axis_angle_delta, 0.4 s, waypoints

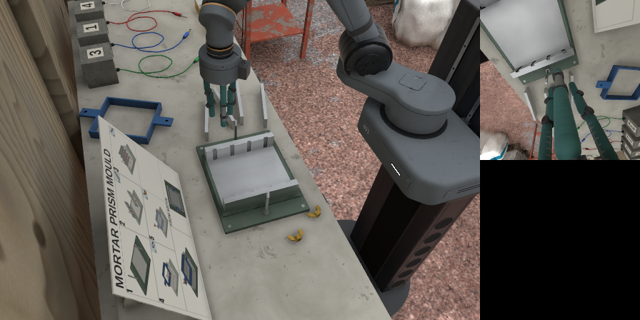R 460 -236 140, 0 1 -100, 93 38 1, 40. Base. Camera 669 530 894, -21 -61 -77, -95 31 1

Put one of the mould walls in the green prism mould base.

position: 2.0 -10.5 -0.8; rotation: -0.01 0.00 -1.00 31.6
